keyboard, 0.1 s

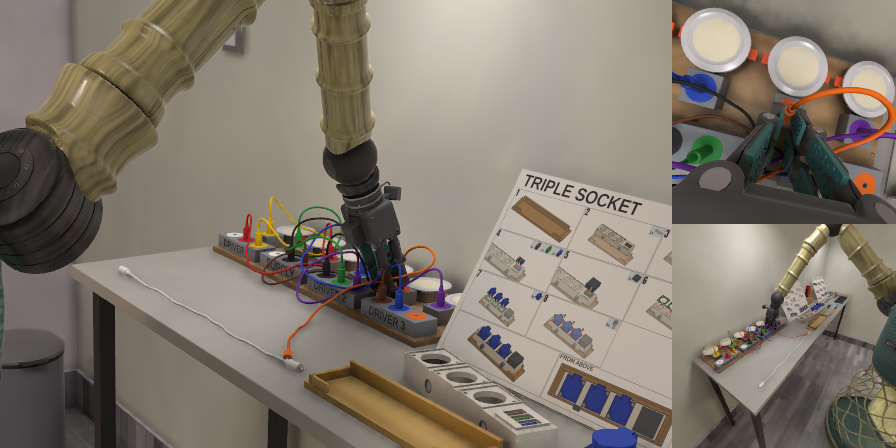R 112 522 1777, 33 92 22, 57 -1 -82, 12. Camera 1422, 1 24 97, 100 -4 0

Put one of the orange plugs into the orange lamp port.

> z16
